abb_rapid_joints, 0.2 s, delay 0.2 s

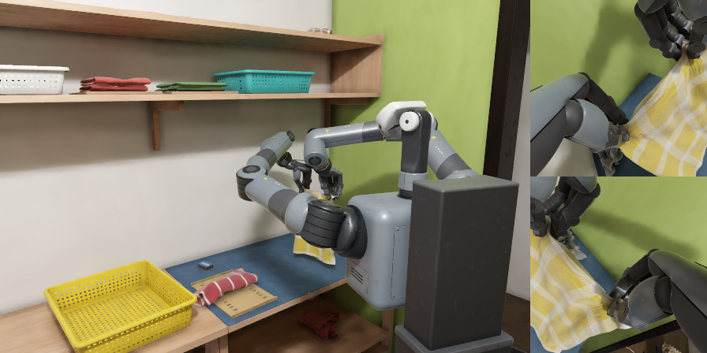R joints 127 35 -101 81 -88 103 -68, 538 -16 306, 6 -15 -99, 60 -78 15, 0, tips 19 41 123, 24 58 124, 6 53 126, -13 48 121. L joints 91 46 -63 66 124 -71 -47, 671 36 304, 6 -15 -99, -9 98 -15, 0, tips 16 -40 124, 24 -53 126, 6 -52 126, -13 -48 121. Torso joints 603. Base. Camera -714 583 663, 94 -26 -20, -27 -96 -2
T_ROB_R: MoveAbsJ [127.0,34.9,-100.9,81.5,-88.3,103.1,-67.6], vmax, fine, tool0;
T_ROB_R: g_MoveTo 0.0;
T_ROB_R: Set_thumb [18.6,40.8,123.3];
T_ROB_R: Set_index [24.5,57.8,123.8];
T_ROB_R: Set_middle [5.6,52.8,126.3];
T_ROB_R: Set_ring [-12.7,48.3,121.3];
T_ROB_L: MoveAbsJ [91.1,46.2,-62.6,66.4,124.0,-70.5,-46.6], vmax, fine, tool0;
T_ROB_L: g_MoveTo 0.0;
T_ROB_L: Set_thumb [16.4,-39.6,124.0];
T_ROB_L: Set_index [24.0,-53.4,125.6];
T_ROB_L: Set_middle [5.6,-51.7,126.2];
T_ROB_L: Set_ring [-12.6,-47.5,121.2];
Set_torso [602.7];
Set_base [0.0,0.0,0.0];

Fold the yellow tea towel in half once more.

T_ROB_R: MoveAbsJ [129.6,30.6,-103.6,79.5,-85.0,102.3,-66.4], vmax, fine, tool0;
T_ROB_R: Set_thumb [18.9,57.0,116.9];
T_ROB_R: Set_index [23.5,49.8,121.2];
T_ROB_R: Set_middle [5.6,43.6,121.9];
T_ROB_R: Set_ring [-12.8,48.2,121.3];
T_ROB_L: MoveAbsJ [88.9,50.3,-61.8,70.6,125.2,-69.7,-47.3], vmax, fine, tool0;
T_ROB_L: Set_thumb [19.4,-59.6,116.0];
T_ROB_L: Set_index [23.1,-39.7,119.9];
T_ROB_L: Set_middle [5.6,-41.3,121.0];
T_ROB_L: Set_ring [-12.9,-47.4,121.2];
